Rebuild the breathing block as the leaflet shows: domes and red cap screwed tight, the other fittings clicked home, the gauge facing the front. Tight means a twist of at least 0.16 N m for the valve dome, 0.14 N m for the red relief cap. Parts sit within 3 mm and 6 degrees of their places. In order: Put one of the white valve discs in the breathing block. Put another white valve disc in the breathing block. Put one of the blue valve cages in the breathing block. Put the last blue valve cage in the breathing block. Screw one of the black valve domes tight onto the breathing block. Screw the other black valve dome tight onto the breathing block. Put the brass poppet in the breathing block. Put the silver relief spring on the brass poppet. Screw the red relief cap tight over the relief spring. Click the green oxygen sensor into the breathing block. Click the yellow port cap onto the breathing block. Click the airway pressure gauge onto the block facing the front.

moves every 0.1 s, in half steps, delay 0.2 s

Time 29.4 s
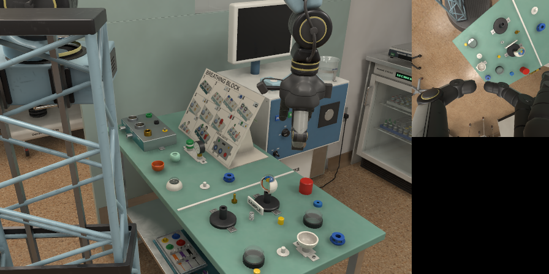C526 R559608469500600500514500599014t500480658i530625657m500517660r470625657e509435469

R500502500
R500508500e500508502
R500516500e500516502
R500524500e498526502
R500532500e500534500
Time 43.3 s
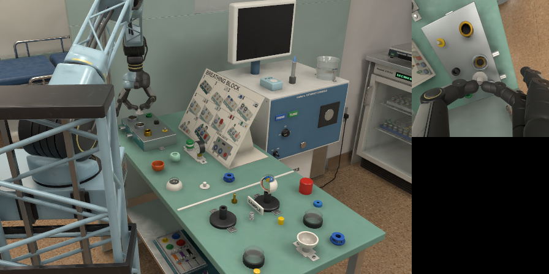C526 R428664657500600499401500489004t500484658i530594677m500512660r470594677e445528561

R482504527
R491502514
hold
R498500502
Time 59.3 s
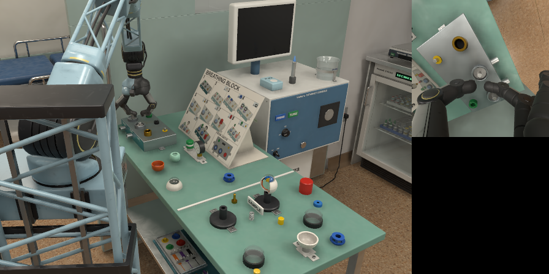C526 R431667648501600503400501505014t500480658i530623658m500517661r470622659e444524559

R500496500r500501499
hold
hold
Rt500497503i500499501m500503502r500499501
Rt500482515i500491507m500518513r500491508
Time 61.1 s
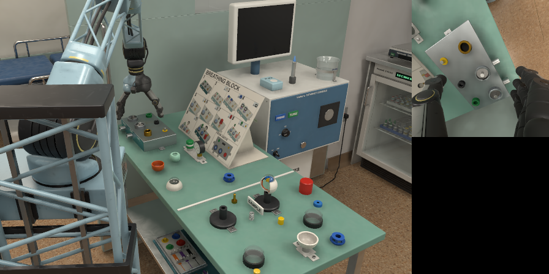C526 R433663645501600503400501506146t500414676i530583679m500583678r470584679e445519555

R583450417500522502500t500506499i500489499m500489499r500490499
R593452407498526502500t500506499i500489499m500489499r500490499
R598458401498530500500t500506499i500489500m500489500r500489500
R600464402498532500500t500508499i500489500m500489500r500489500
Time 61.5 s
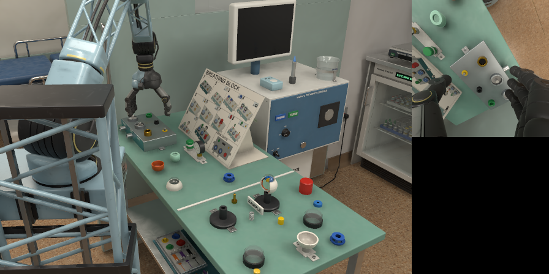C526 R447654632501600504401500517123t500424677i530570678m500570678r470570678e451508543

R600472400498534502500t500509500i500488501m500489501r500488501
R602478398498536502500t500509500i500488500m500488500r500488500
R604486398498540502500t500510500i500488500m500488500r500488500
R602490398498540502500t500510500i500488500m500488500r500489500
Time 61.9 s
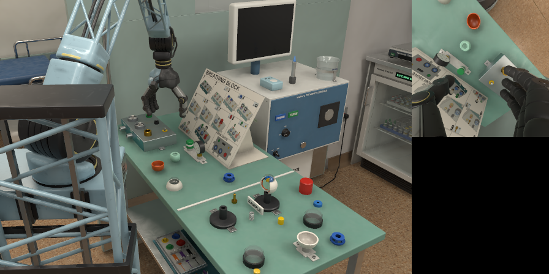C526 R467647612501600503408500538102t500432676i530556678m500557678r470558678e456497528

R602494398498540502500t500510500i500488500m500489500r500489500
R602496398500542500500t500510500i500488500m500489500r500488500
R602498398500544500500t500510500i500495500m500490500r500489500
R600500398500544500500t500511500i500495500m500495500r500495500
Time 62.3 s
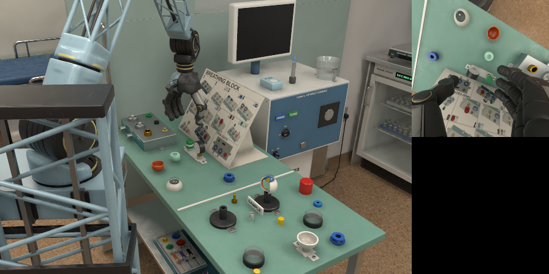C526 R488645592500600503421498562078t500442676i530543678m500543678r470544678e462491516

R602502400498544502500t500512500i500496500m500496500r500496500
R602506398498544502500t500512500
R602506400500544500500t500507500i500499500m500499500r500499500
R600510398500544500500t500502499i500498499m500497499r500497499
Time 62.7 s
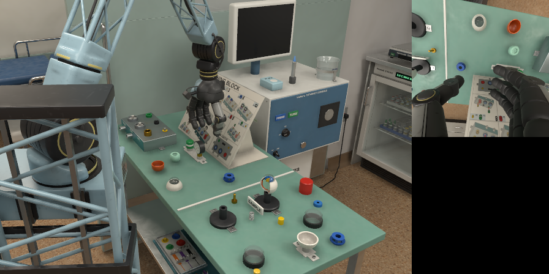C526 R508645571500600503444497583058t500453676i530535678m500535678r470535678e467488506

R600512398500544500500t500501500i500499500m500499500r500499500
R602516398500542500500t500504500i500499500
R602518400500542500500t500503500m500499500r500499500
R602520400500542500500t500507498i500497499m500496499r500496499
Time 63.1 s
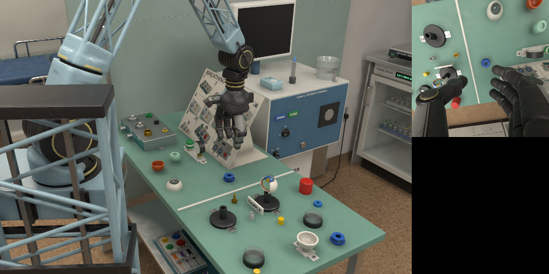C526 R529647551500600503472497596050t500460676i530532678m500533678r470533678e474488499

R600522400500540500500t500502500i500501500m500501500r500500499
R600526400500540500500t500502500i500499500m500499500r500499500
R600530400500538500500t500500501i500502501m500502501r500502501
R598534399500536498500
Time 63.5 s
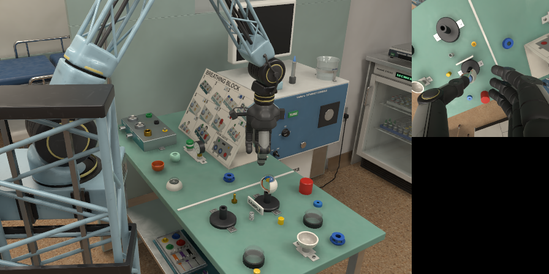C526 R549651531500600504501496600043t500465675i530531677m500531677r470531677e485492493

R598538401502534498500m500501500
R596544401502534498500
R596550403500530498500
R593556407500528498500
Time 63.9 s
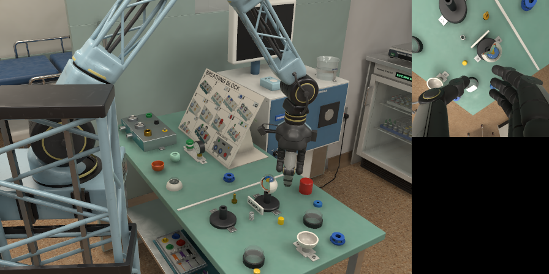C526 R570657511501600504526496596045t500464676i530533678m500533678r470533678e498499488

R585556415500524498500
R575554422500520500500
R560546439500512498500
R547538455500506498500
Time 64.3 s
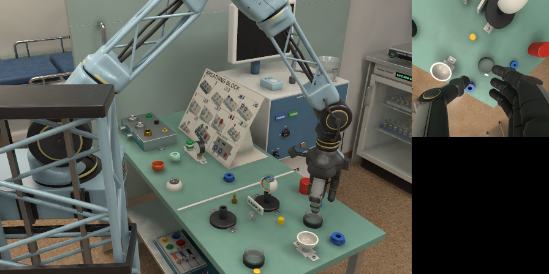C526 R589668492502600505545495589045t500464676i530533678m500533678r470533678e513511481

R532526470500502498500
R519518479
R511508491
R502504496
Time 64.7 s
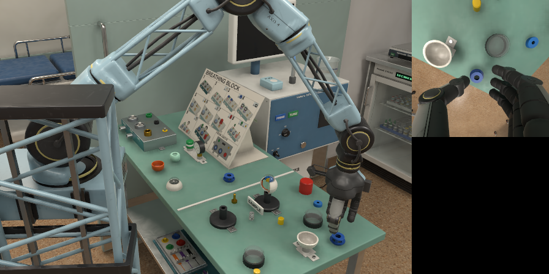C526 R599676482502600505551495586045t500464676i530533678m500533678r470533678e521520476

hold
R500500500
hold
hold
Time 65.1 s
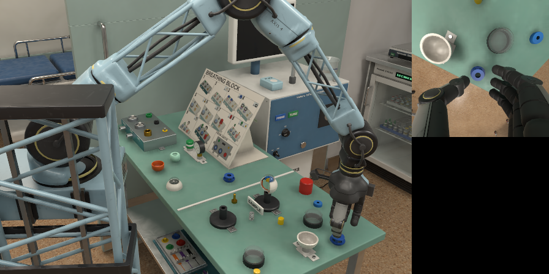C526 R600677481502600505550495586045t500464676i530533678m500533678r470533678e523521475

hold
R498506496
R498512492
R499518490500502498500
R500522492
R498526494
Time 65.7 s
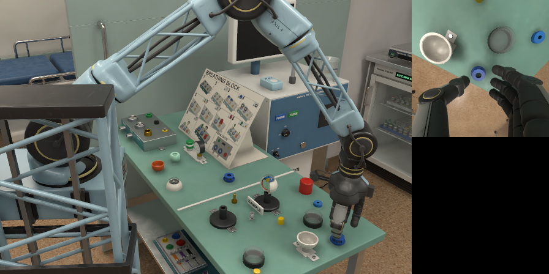C526 R600679480502600504550495586045t500464676i530533678m500533678r470533678e523522475

R500526498
R500522500
R500518502
R498512500
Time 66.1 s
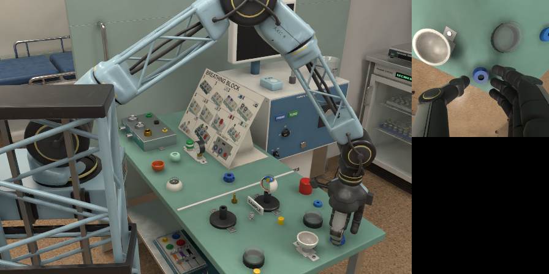C526 R600683479503600505551495586045t500464676i530533678m500533678r470533678e525525474

R500506500
R500502500
hold
hold
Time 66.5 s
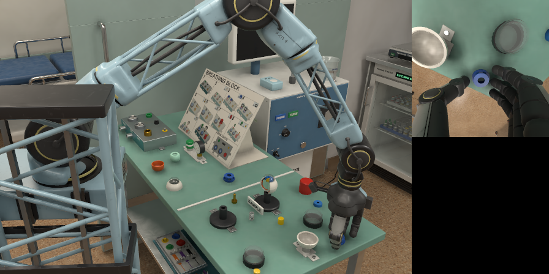C526 R600686479503600505551495586045t500464676i530533678m500533678r470533678e526527474

hold
Rt500503500i500496500m500497500r500496500
Rt500507500i500493500m500493500r500492500
Rt500510500i500489500m500490500r500489500
Rt500511500i500494500m500490500r500494500
Rt500505500i500494500m500495500r500494500
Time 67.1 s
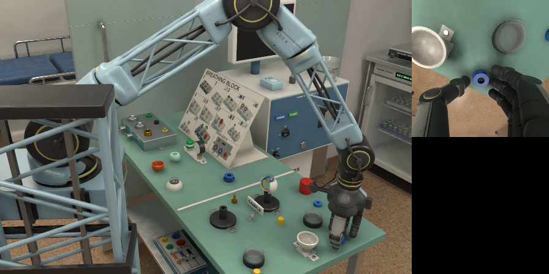C526 R600686479503600505551494586041t500467676i530530678m500530678r470530678e526527474

Rt500502499i500499499m500498499r500499499
Rt500506498i500497499m500495498r500497499
Rt500511496i500496498m500492497r500495498
Rt500512495i500495498
